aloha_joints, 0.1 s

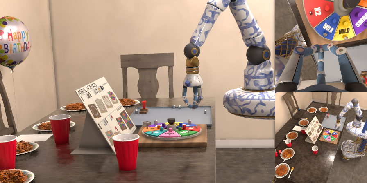R joints -38 22 -11 128 8 31 64, 370 168 889, 0 0 -100, 74 -68 0, 9, tips 0 -12 145, 10 6 146, -11 6 145. Torso joints 539. Base. Camera 304 2194 1292, 16 -97 -16, -99 -15 -5
[-0.665, 0.378, -0.190, 2.233, 0.136, 0.541, 1.115, 0.06, 0.000, -0.012, 0.145, 0.010, 0.006, 0.146, -0.011, 0.006, 0.145, 0.539, 0.000, 0.000, 0.000]

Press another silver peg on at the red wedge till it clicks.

[-0.818, 0.433, -0.208, 2.165, 0.164, 0.558, 1.257, 0.06, 0.000, 0.007, 0.134, -0.013, -0.007, 0.129, 0.012, -0.008, 0.129, 0.537, 0.000, 0.000, 0.000]
